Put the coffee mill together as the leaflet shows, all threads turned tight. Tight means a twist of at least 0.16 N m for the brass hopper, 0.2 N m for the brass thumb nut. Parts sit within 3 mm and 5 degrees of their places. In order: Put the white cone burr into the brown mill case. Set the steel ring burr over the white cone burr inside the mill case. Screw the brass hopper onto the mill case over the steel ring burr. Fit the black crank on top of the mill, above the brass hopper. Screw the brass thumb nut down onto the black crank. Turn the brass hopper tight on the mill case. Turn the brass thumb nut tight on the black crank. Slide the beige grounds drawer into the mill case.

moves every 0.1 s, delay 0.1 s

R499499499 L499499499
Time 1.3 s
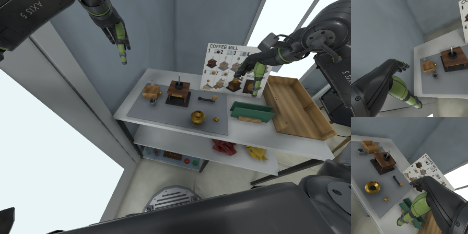C551 R567563344500600499481501598096t515488623i521606624m504606625r487607622l472604602e625555284 L457542360499600500519500402096t515512623i521394624m504394625r487393622l472396602e407522289

B504497495
B515490482
B528481466
B537475455
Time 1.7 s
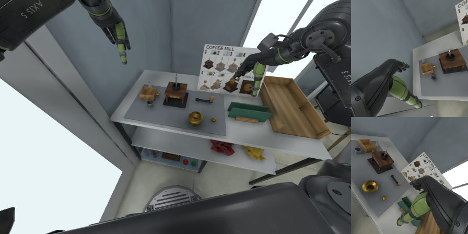C551 R567563345500600500481500598096t515488623i521606624m504606625r487607622l472604602e625556287 L457541361500600501519501402096t515512623i521394624m504394625r487393622l472396602e407522289

B540473452
R502501502 B535477458
B523485472
B509494488
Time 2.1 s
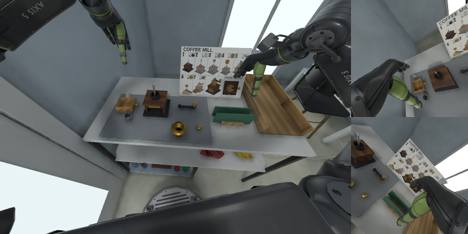C552 R567565344499600498481502598096t515488623i521606624m504606625r487607622l472604602e623555281 L457543360499600499519499402096t515512623i521394624m504394625r487393622l472396602e405522284

hold
hold
L499500500
hold
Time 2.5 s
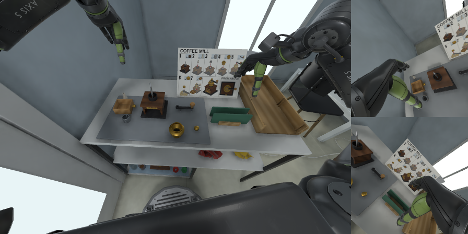C551 R567562344500600500481500598096t515488623i521606624m504606625r487607622l472604602e626555286 L457541360500600501519501402096t515512623i521394624m504394625r487393622l472396602e407522290

hold
hold
hold
hold
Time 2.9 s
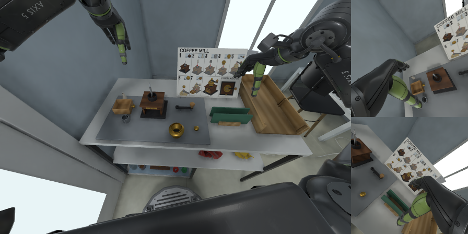C551 R567564344500600499481501598096t515488623i521606624m504606625r487607622l472604602e625555284 L457542360499600500519500402096t515512623i521394624m504394625r487393622l472396602e407522289

hold
hold
Ri499500500m500491500r500498500
Ri497500500m500470494r500475500l501490505
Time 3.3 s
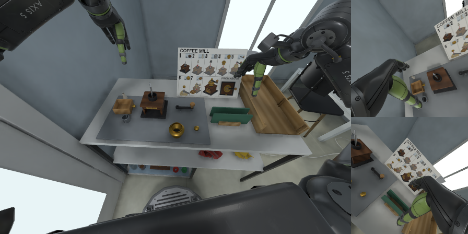C551 R567563344500600499481501598096t515488623i521606624m504606625r487607622l472604602e626555284 L457542360499600500519500402096t515512623i521394624m504394625r487393622l472396602e408522289

Ri495500500m501448474r501445484l504460505
Ri495500500m502450454r502442458l507438483
Rm502472458r502464447l506450456
Rm501491476r501489464l503478457
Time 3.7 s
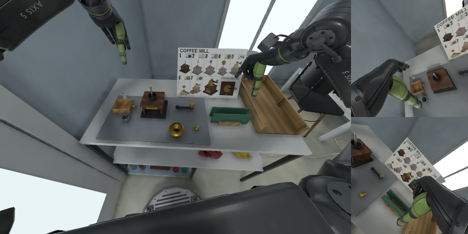C551 R567564344500600499481501598073t515488623i516605624m505547589r489544592l478548597e625555284 L457542360499600500519500402096t515512623i521394624m504394625r487393622l472396602e407522289

Rr501499486l500498478
Rr501500496l501500494
Rl501500498
Rr500500499l501500498 Li499500500m500507500r500502500
Rl500500498 Li497500500m500533494r500520501l501508504
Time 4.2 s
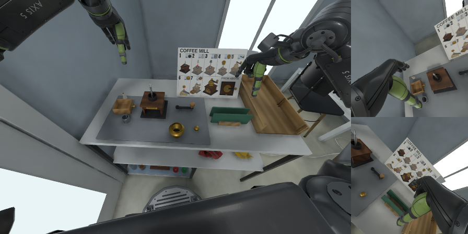C551 R567564344500600499481501598072t515488623i515605624m506543575r490540566l479538563e625555284 L457542360499600500519500402096t515512623i521394624m504394625r487393622l472396602e407522289

Rl500500498 Li495500500m501555473r501551487l503537506
Li495500500m502550457r502562457l507561486
Lm502526462r502540448l506552460
Rl500501499 Lm501507479r502514464l504525456
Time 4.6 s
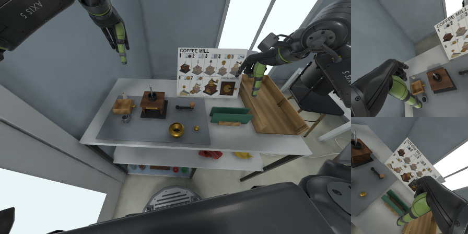C551 R567563344500600499481501598072t515488623i515605624m506543575r490540566l479538561e625555284 L457542360499600500519500402075t515512623i516395624m505449599r488447606l475437607e407522289

Lm500502493r501501487
Lm500501495
Lm500500496r500499496l500500495
R497500499t500508502i500486502 L498501500t500492502i500514502l500499497
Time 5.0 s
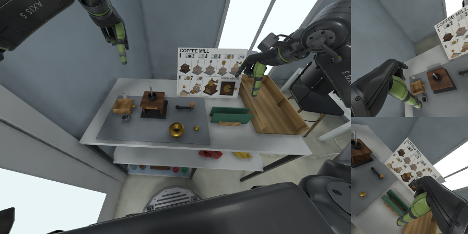C551 R567564344500600499481501598072t515488623i515605624m506543575r490540566l479539560e625555284 L457542360499600500519500402072t515512623i515395624m506457577r490460570l479462563e407522289

R489504498500498500500t500512502i500483502 L493508504500498499500t500488502i500517502
R479508498499496501500t500512501i500485501 L487518509501496498500t500488501i500515501
R468513498499494502500t500510500i500489500 L480527515501495498500t500489500i500511500
R460517498499493502500t500509500i500496500 L476535520501494497500t500491500i500511500
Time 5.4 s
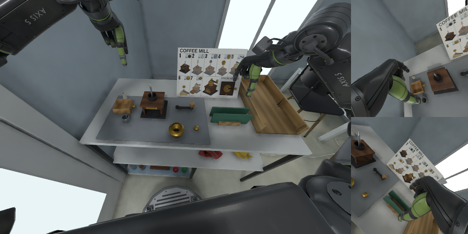C551 R563566344499600498478501598052t515499625i515589626m506543575r490540566l479539560e624557287 L455546363501600501522500402053t515501625i515411626m506456574r490460566l478461560e406524289

R455520497499492502500t500510500i500496500 L473539522502493496500t500490500i500511500
R452522496499491502500t500504500i500495500m500500499r500500499 L472541522502492496500t500490500i500511500
R452522496499491502500t500498500i500500499 L472541522502492497500t500491500i500506500
R452521497499491503500t500502500i500499500 L472541523502492497500t500491500i500506500
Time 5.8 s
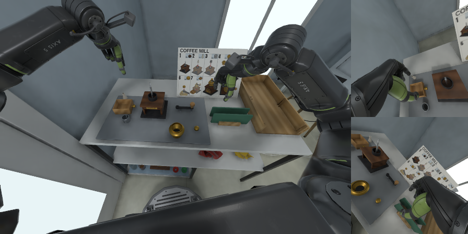C551 R544574343496600496467502594038t515509625i515582626m506543574r490540566l479539560e616563296 L444563372506600502531501405034t515489625i515424626m506456574r490460566l478461560e402534289

R452521497499491503500t500502500 L472542523502492497500t500491500
R452522497499491503500t500502499 L472542523502492496500t500500499i500505499l500500499
R451522497499491503500t500503500r500500501 L472542523502492496500t501489497i502514496m500500498r500500498l500500498
R452522497499492503500t500512499i501487499m500500499r500500499l500500499 L472541523502492497500t500498500i500501500m501500500r500501500l501500500
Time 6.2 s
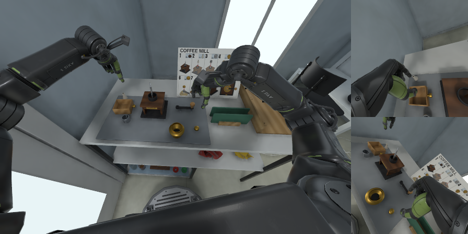C551 R523584341493600493454503589037t515510625i515581626m506543574r490540566l479539560e604571306 L432581383511599505543500409022t515480625i515430626m506456574r490460566l478461560e402544290

R452522497499492502500t500501500i500500499m500500499r500500499l500499500 L473541523502492497500t500490499i500507499m500500499r500500499l501500499
R452522497499491502500t500498500i500503500m500500501r500500501 L474540522503492497500t499503501i498493502
R452521497500491503500r500500501l500500501e465519509 L476536520503493497500t499501501i499495501m500500501r500500501l500500501
R453521497500491503500e465519506 L480529517502494498500
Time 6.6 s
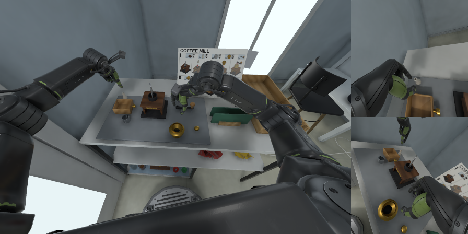C551 R502594340491599490443503582032t515514624i515579625m506543573r490540565l479539559e589578312 L421600394515598509553500415012t515473624i516437625m506456573r490460565l479461558e407553293

R453522496499491503500 L487520511501496499500m500500501
R453522497499491503500 L493512506501497499500
R453522497499491503500 L497505502
R455520497499492503500
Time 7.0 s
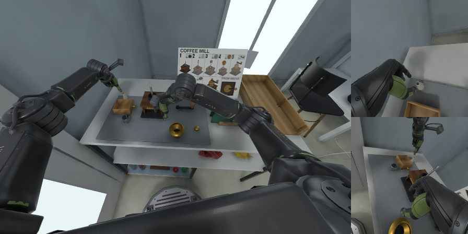C551 R481604339489599487432502573035t515512625i515581626m506543574r490540566l478539560e574585314 L414610399517598512559500419017t515476625i515431626m506456574r490460566l479461560e414558296

R459518497499493503500
R467515498500494502500e473508499
R477511499500496502500e480507498
R486506499500497501500e488504498 L501498499
